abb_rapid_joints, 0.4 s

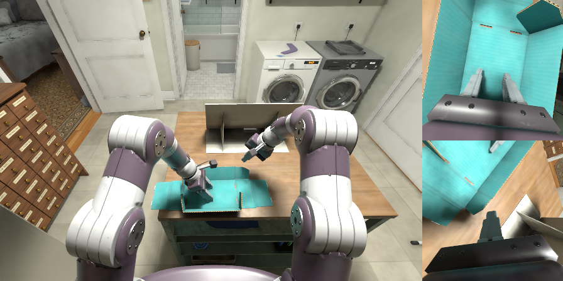R joints 7 38 5 92 40 43 -2, 545 -153 957, 19 42 -89, 52 72 45, 0. L joints -13 35 16 104 57 31 53, 435 4 879, 1 -45 -89, -100 -2 0, 44. Torso joints 682. Base. Camera 22 -2 1562, 72 -1 -69, -1 -100 0
T_ROB_R: MoveAbsJ [7.3,37.9,4.9,92.4,39.8,43.4,-1.6], vmax, fine, tool0;
T_ROB_R: g_MoveTo 0.0;
T_ROB_L: MoveAbsJ [-12.8,35.0,15.6,104.2,57.0,31.2,52.7], vmax, fine, tool0;
T_ROB_L: g_MoveTo 44.3;
Set_torso [681.9];
Set_base [0.0,0.0,0.0];

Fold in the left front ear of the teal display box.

T_ROB_R: MoveAbsJ [8.5,40.1,10.4,93.3,48.2,37.0,-20.2], vmax, fine, tool0;
T_ROB_L: MoveAbsJ [-13.0,36.0,16.5,103.6,58.4,30.0,51.1], vmax, fine, tool0;
Set_torso [680.9];
